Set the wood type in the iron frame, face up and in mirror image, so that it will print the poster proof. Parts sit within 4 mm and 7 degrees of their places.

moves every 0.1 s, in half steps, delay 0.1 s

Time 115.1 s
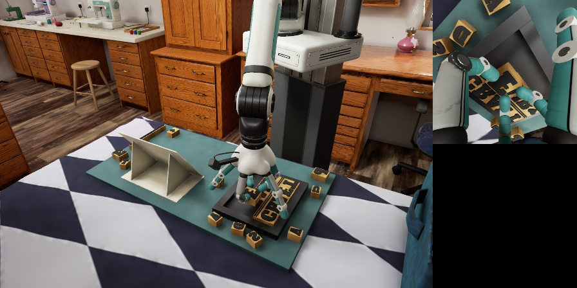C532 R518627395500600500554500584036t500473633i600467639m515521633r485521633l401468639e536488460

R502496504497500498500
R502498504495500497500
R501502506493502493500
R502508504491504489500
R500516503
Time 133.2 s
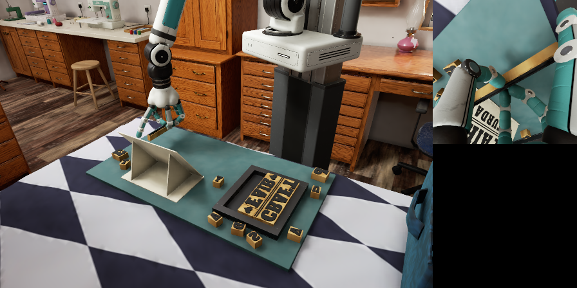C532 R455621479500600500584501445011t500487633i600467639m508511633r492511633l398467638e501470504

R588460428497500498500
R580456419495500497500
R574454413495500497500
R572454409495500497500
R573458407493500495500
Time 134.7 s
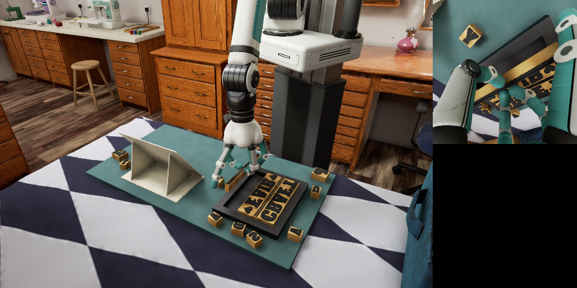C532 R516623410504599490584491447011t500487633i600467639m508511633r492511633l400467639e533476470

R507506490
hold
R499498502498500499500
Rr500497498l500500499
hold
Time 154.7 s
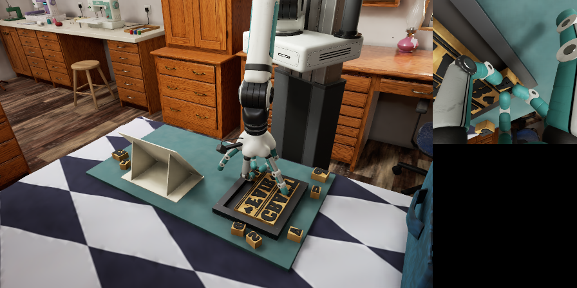C532 R523632422503600507556492583022t500480633i599468639m512515633r489515633l396467637e536480465

Rt500498500m501502500l502501502
Rt500497500m502502500r498502500
Rt500498500l505501504
Rl506501504
Rt500499500m501501500r499501500l503500502
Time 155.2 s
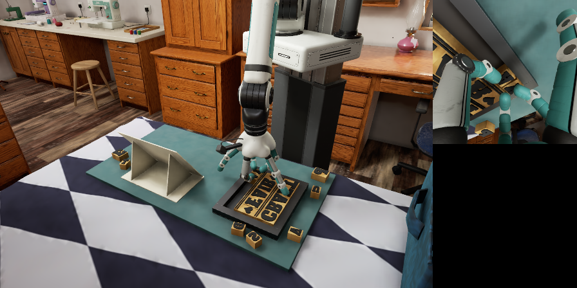C532 R523632422504600507556492583028t500477633i599468639m514517633r487518633l395466636e536480465

R500496503t500498500m501502500r499502500l504500502
R500492503l502500502
R500482503502502501500l503500502
R500472500502508501500l504501503
R497470488500526503500i504499497l499500499
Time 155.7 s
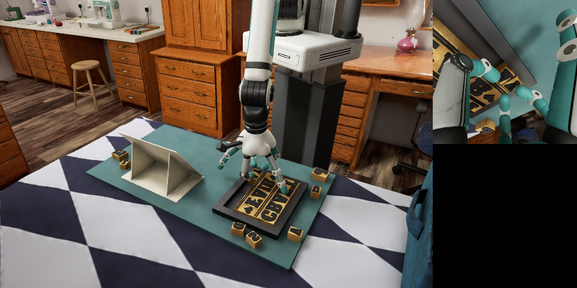C532 R523630422503600507557492582032t500476633i599468639m515519633r486519633l397466638e536479466

R491476474499546504500i508498495l493498495
R488482462501566506500i508497495l490497492
R485486455501582506500i507498495
R484490450501588506500i506498495m499501500l495499495
R484494450498590506500i505498496l497499497
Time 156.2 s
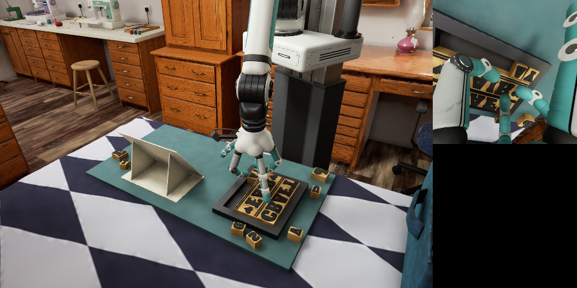C532 R520625412503600506592495540032t500475633i608465633m515519633r486520633l390464632e536479466

R484496450498590506500
R486496451498590506500
R484496450499592504500
R484498450499592504500
R484498450499590504500
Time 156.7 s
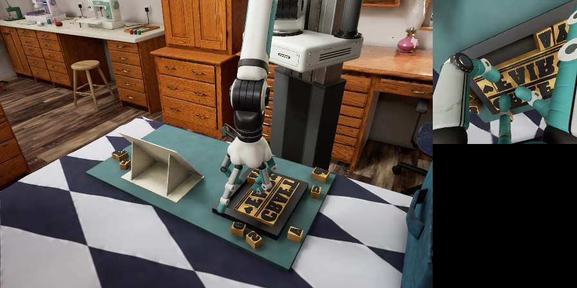C532 R516624398502600504591500459032t500475633i613463629m514520633r486520633l387463629e535485462

R486498451499590504500
R483498451498590503500
R484500450498590503500
R484502450498592503500
R486506451496590502500
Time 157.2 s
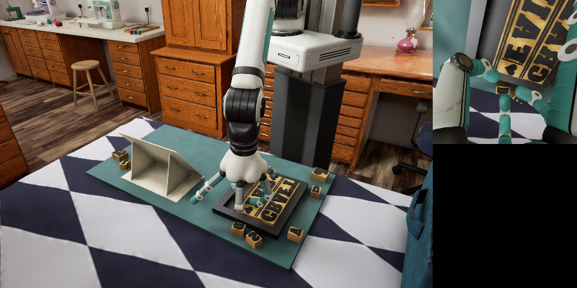C532 R512625384501600502531502405032t500475633i612463630m514520633r486520633l387463629e534494458

R485508455496582502500
R488508462497572500500
R491504474497550500500
R497500488499526502500
R500498497499510502500
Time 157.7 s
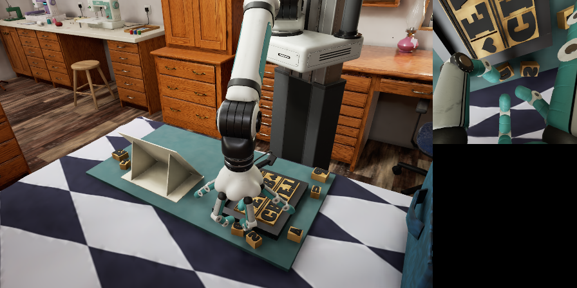C532 R508627374500600500469500405032t500475633i612463630m514520633r486520633l387463629e533505454

hold
hold
hold
R499504502
R499512502500502500500
R499528504500504500500
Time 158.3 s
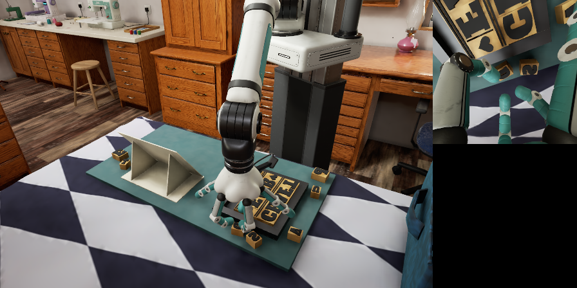C532 R508628373500600500468500405032t500475633i612463630m514520633r486520633l387463629e533506454

R500536503500504500500
R499532502
R500520503t500502500m499498500r501498500
R500508503t500505500m497495500r503496500
Rt500508500m495492500r505493500
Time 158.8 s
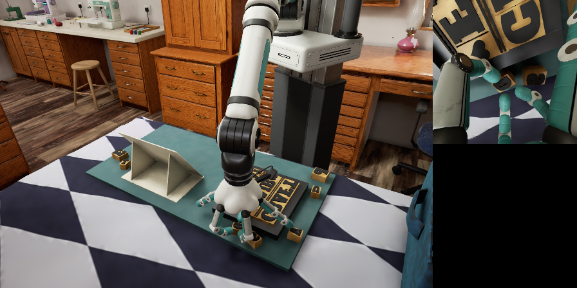C532 R508635373500600500465500406031t500477632i612463629m514519633r486519633l387463629e532512452

Rt500505500m497495500r503496500
Rt500505500m497495499r503495500
Rt500501498m499498497r501498498l501500501
Rt500502497i497501503m498497496r501497497l505502504
Ri495502504m499497497l506502505
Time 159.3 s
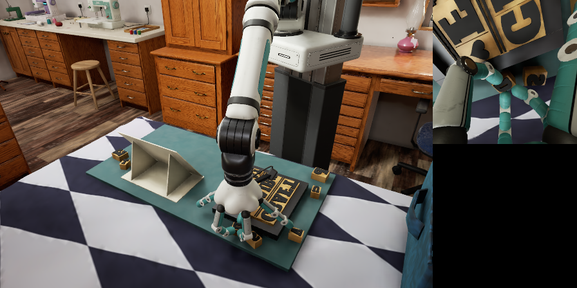C532 R508636373500600500465500406021t500481633i613463629m511515634r490515634l388463629e532512452

R500492503i495502505l506502505
R500482503t500503499l506502504
R500466503500498500500i494502505m500498499r500498499l506502504
R503452507500492500500i496501503l505502504
R504452518500474500500
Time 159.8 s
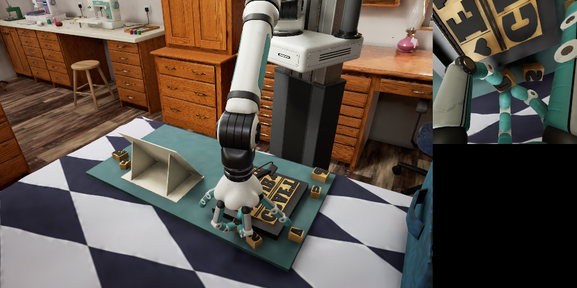C532 R508631373500600500467500406021t500481633i606466636m510515632r490515632l397466637e532510453

R507464527500452500500
R509478539500430500500t500503498i498501501l502501502
R512486545500416500500
R511490550500410500500i497501502
R513492551500410500500
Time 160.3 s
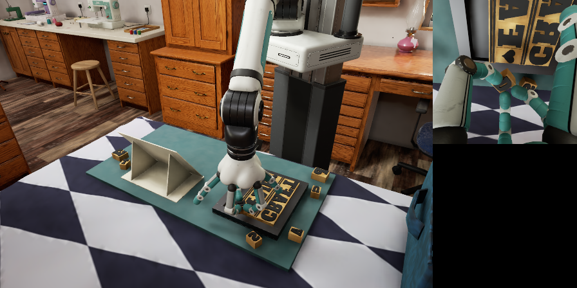C532 R510624382500600500522500403021t500481633i602467638m510515632r490515632l400468639e533497457

R513496551500410500500i498501502m501498500l499499499
R514498549500408500500
R512498548500408500500
R512498548500408500500t500503497i500500499r499498499l501500500
R513500551502408501500
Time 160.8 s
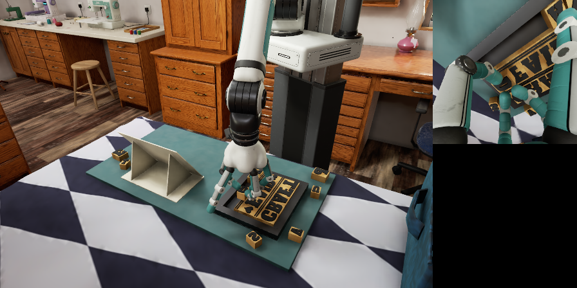C532 R513624395500600499587499452021t500481633i600468640m511515633r490515632l399467639e534487461

R514498549502408501500
R514500549500408500500t500503498i500499500
R512500548500408500500
R511504550500408500500
R512506548500410500500
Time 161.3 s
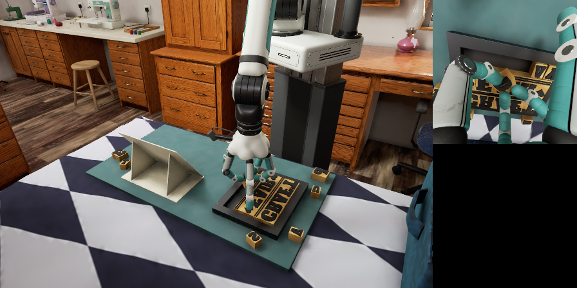C532 R517625407500600500594500534021t500481632i600467639m511515633r489515632l400467639e535481465

R512508545500416500500
R511508540500426500500
R507506527500450500500
R504502515500474500500
R501498508500490500500
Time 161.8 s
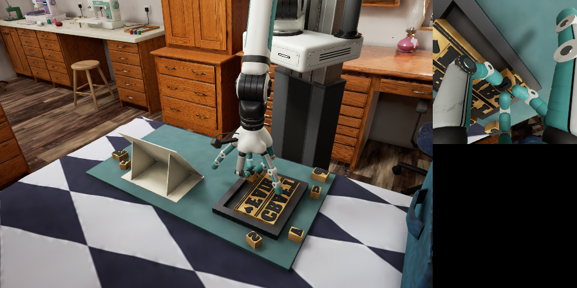C532 R519627417500600500555500583021t500481632i600467639m511515633r489515632l400467639e536477468

hold
hold
Ri500501500m500497498
hold
R500498500498498499500
hold
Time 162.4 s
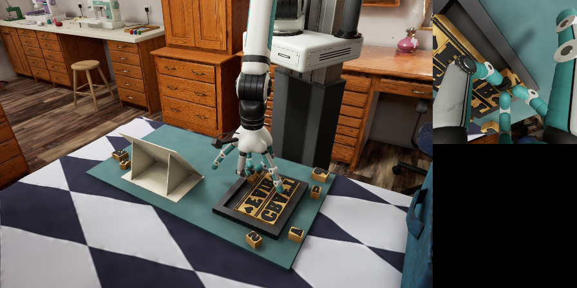C532 R519627417500600500555500584021t500481632i599468639m511515633r489515632l400467639e536477468

R499502502498496499500
R499506502499496502500
R499512502499496502500
R499516502
R502512504
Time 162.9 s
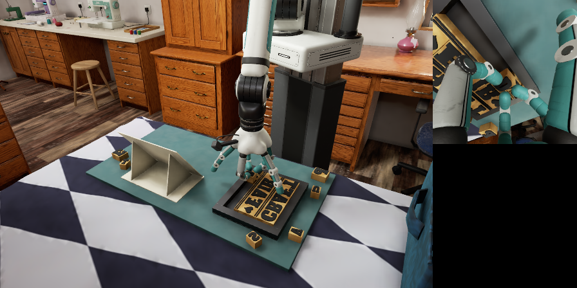C532 R519629417500600499552501586021t500481632i600468639m511515633r489515632l400467639e535478467

R507504505
R508498506
R507498505
R505500503
R502502504
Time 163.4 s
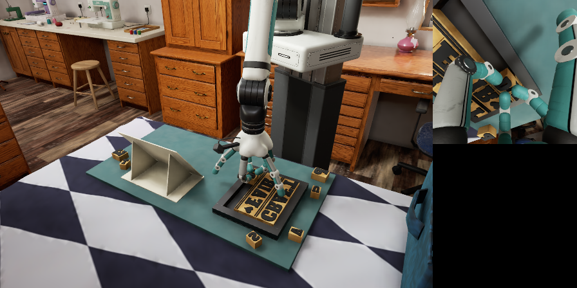C532 R520631417500600499552501586022t500481632i600468639m511515633r489515632l400467639e536479466

R500508503
R500512503t500502499m500498499r499499500
R500510503t500501500m500499500r500499500
R500506503t500499500m500501500r500501500
R500506503m501501500r500501500
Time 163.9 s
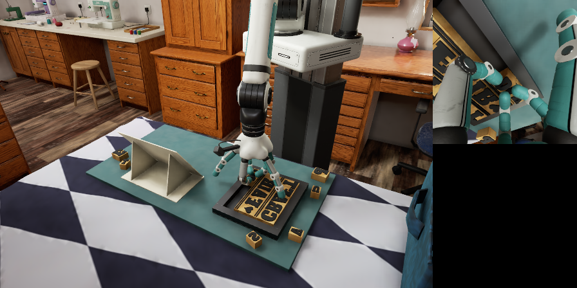C532 R520633417500600498551501586022t500480633i600468639m511515633r489515633l399467638e535481465

Rt500498500r499501500
Rt500498500m501502500r499502500
Rt500498500m502502500r498502500
hold
Rm501502500l502501502
Rr499501500l503501502
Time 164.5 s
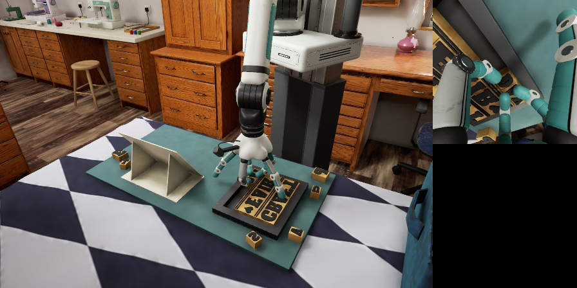C532 R520633417501600498551502586028t500478633i600468639m513517633r487517633l399467638e535481465

R500498503t500498500m501502500r499502500
R500492503
R499482504l503501502
R496470509502506501500l503500502
R480464525500520500500i504499498m501501500l497499498
R459468544500538500500i508497494l491497494
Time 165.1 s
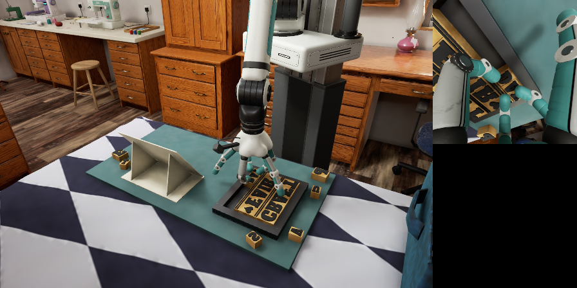C532 R520630418500600498553501585031t500476633i600468639m514519633r486519633l402468640e535478467

R439472562501556498500i510497493l489497492
R427474575503566500500i508497493l490497492
R422478582503572500500i506498495
R419482582500574500500l496499496
R419484582500576500500i502499498
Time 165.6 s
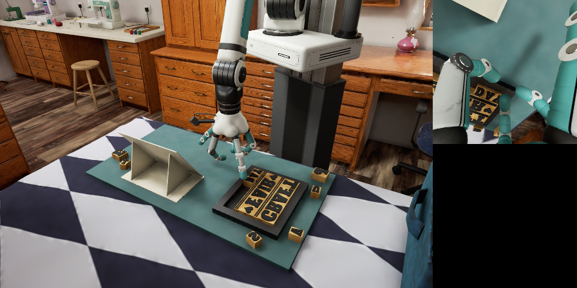C532 R504623434501600499587500548032t500476633i610464631m514520633r486519633l390464631e527471478

R419486582502574501500
R420488581502574501500
R421490584503574500500
R419492582503574500500
R419496580502572501500
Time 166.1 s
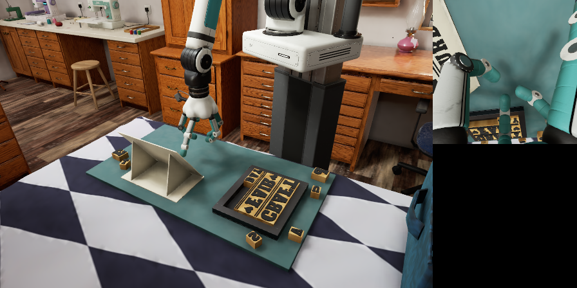C532 R480620458501600499597499474032t500476633i612463629m514520633r486519633l388464629e513467493

R416500570502566501500
R413504560502556501500
R404512537502536501500
R396518514500518500500
R392520497500508500500
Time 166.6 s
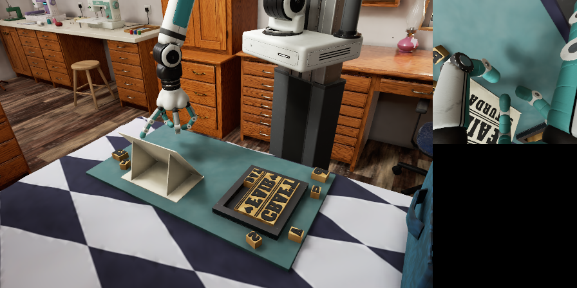C532 R459621472500600500574499433032t500476633i612463629m514520633r486519633l388464629e503471500

R393520492
R400520492
R414518493
R442510495
R470504498
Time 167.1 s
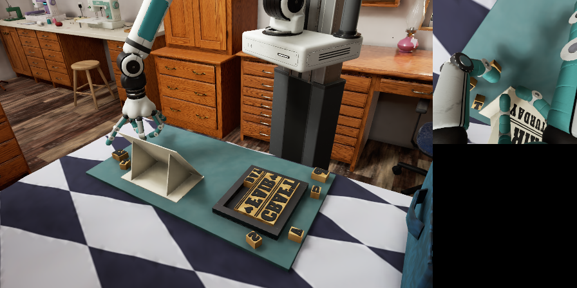C532 R430627470501600500572499430032t500476633i612463629m514520633r486519633l388464629e489487500

R490500500
hold
hold
R502498501500498500500
R502500501498498496500
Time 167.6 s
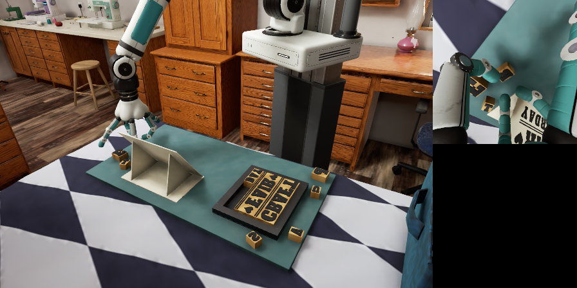C532 R428627470501600500572499430032t500476633i612463629m514520633r486519633l388464629e488488500

R503510500497496490500
R503520500497496488500
R503530500497496490500
R503534500497498493500
R503528500498498496500
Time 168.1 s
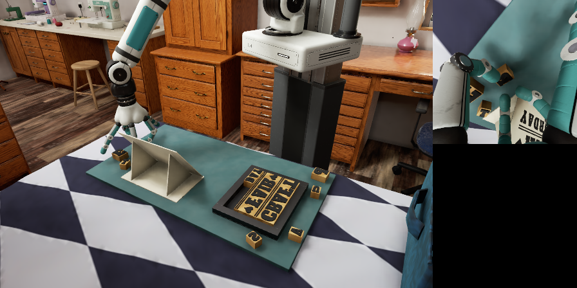C532 R428634469509600498574492433032t500476633i612463629m514520633r486519633l388464629e484495500

R502514501t500502500m499499500r501499500l499500500
R502506501t500505500m497496500r503496500
R502502501t500508500m495493500r505493500
Rt500505500r503496500
Rt500502500
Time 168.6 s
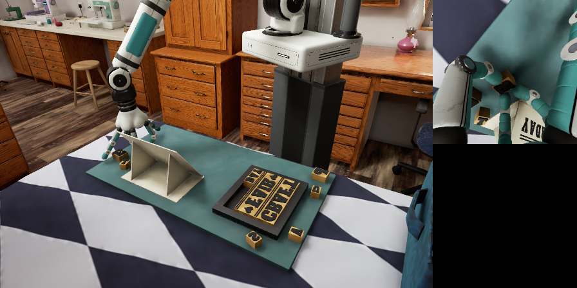C532 R428636469510599497574491433023t500481633i612463629m512516633r489516633l387464629e484497500

Rt500501498m499499498r501498498l501500501
Rt500502497i495502504m499498497l503501503
Ri494502505l505501504
R500492503t500503499i494502505l505501505
R502482501t500502499i495502504m500498499l504501504
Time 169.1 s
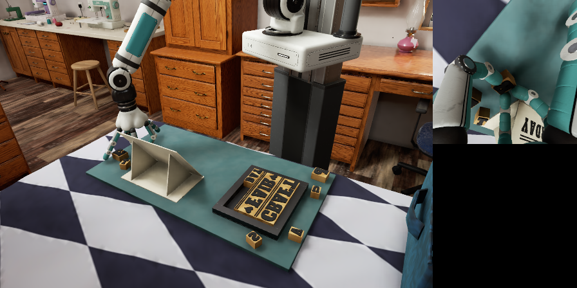C532 R429636469510599497574491433022t500481632i607465634m511515632r490515633l392465633e484497500

R503466500500502500500i495502504l505502504
R510454497500504500500i495502504l504501503
R531454488500516500500i495501503l501500501
R555460475502528501500
R579472461502542501500
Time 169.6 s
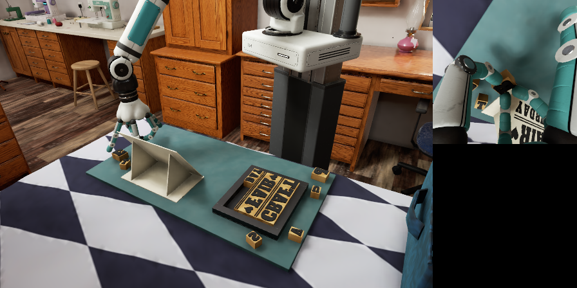C532 R433627467509600496568491428022t500481632i601467638m511515633r490515633l398467638e487490500

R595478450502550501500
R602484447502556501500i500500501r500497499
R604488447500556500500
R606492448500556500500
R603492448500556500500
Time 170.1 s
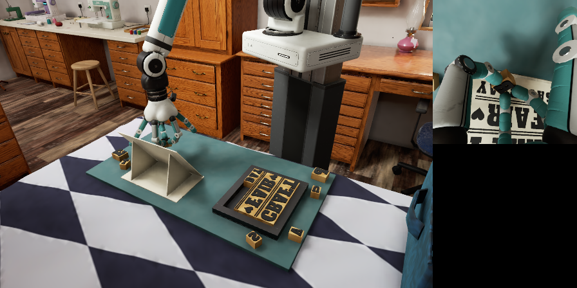C532 R458623453505600494528493404022t500481632i600467639m511515633r489515633l395466636e500478493

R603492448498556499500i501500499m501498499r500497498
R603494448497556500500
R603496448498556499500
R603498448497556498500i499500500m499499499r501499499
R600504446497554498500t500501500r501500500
